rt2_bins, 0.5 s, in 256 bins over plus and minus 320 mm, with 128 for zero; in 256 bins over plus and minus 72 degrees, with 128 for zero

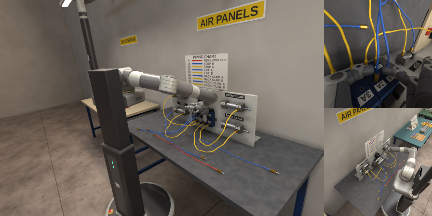R 502 -309 149, 32 57 -76, 15 76 64, 19, tips 0 -22 158, 30 121 161, 0 20 160, -30 121 160. Base. Camera -702 -994 701, 71 63 -31, 64 -77 -10

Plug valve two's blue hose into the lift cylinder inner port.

0 117 116 148 127 127 130 214 128 129 128 128 128 128 128 127 128 128 128 128 128 128 128
